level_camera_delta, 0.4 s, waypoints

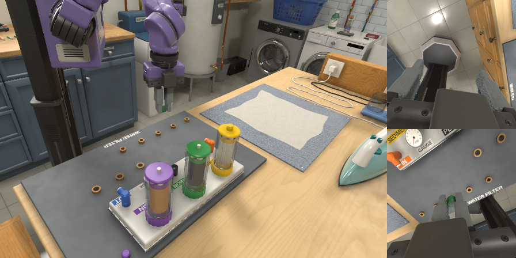R -55 339 598, 0 100 1, -91 0 -42, 15. L -61 262 1052, 0 100 0, 22 0 -98, 94. Base. Camera 509, 5 56 83, 100 -8 0

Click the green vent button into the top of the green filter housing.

R570453366499500500485 L500500500
